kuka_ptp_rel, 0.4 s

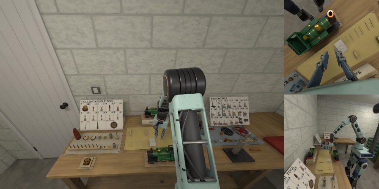R joints -6 32 -9 109 7 39 14, 497 -15 128, 0 -1 -100, 37 93 -1, 28. Torso joints 453. Base. Camera 10 132 761, 88 -3 -48, -3 -100 0

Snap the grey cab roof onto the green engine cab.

PTP_REL {A1 0.58, A2 9.38, A3 5.82, A4 -6.40, A5 -4.21, A6 -3.59, A7 -12.91}
